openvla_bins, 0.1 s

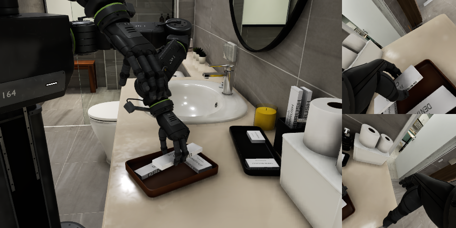R -57 -52 548, -1 92 38, 78 24 -57, 81, tips 13 -10 103, 18 89 104, 3 90 105, -11 90 102, -24 88 86. L 2 112 765, 0 92 38, -66 -29 69, 35, tips 12 -15 105, 20 -63 105, 5 -63 105, -8 -35 47, -18 -35 43. Camera 1249, 1 -92 -38

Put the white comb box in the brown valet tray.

128 128 128 128 128 128 255 128 128 128 128 128 128 128 128 128 128 128 128 128 128 128 126 133 128 129 133 132 64 128 128 128 128 128 128 128 128 128 128 128 128 128 128 128
